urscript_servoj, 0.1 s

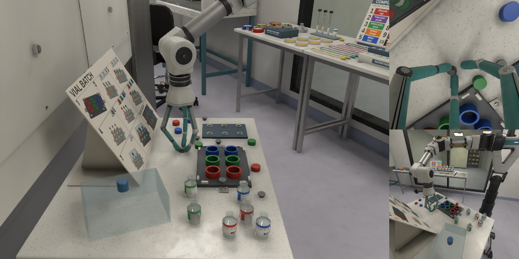R joints 86 72 -118 79 -85 58 4, 466 -503 14, 0 0 -100, -100 -2 0, 18, tips 0 -12 200, 17 10 200, -12 7 201. Torso joints 490. Base. Camera 709 395 536, -27 -85 -45, -95 31 -1
servoj([1.5032, 1.2579, -2.0671, 1.3719, -1.4772, 1.0127, 0.0693])
rq_move(229)
set_thumb([0.000, -0.012, 0.200])
set_index([0.017, 0.010, 0.200])
set_middle([-0.012, 0.007, 0.201])
set_torso([0.490])
set_base([0.000, 0.000, 0.0000])

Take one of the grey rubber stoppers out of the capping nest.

servoj([1.5058, 1.2515, -2.0687, 1.3702, -1.4818, 1.0211, 0.0766])
rq_move(235)
set_thumb([0.000, -0.009, 0.200])
set_middle([-0.009, 0.004, 0.200])
set_base([0.000, 0.000, 0.0001])
